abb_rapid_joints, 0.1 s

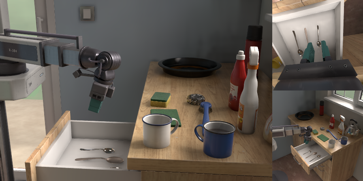R joints 28 66 66 -8 -106 -26, 461 -251 939, -31 1 -95, 5 100 -1, 24. Torso joints 643. Base. Camera 662 -1426 1382, -4 95 -31, 100 4 0
MoveAbsJ [28.4,65.6,65.7,-8.2,-105.9,-26.5], vmax, fine, tool0;
g_MoveTo 24.4;
Set_torso [643.5];
Set_base [0.0,0.0,0.0];

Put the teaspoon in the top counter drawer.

Stop;
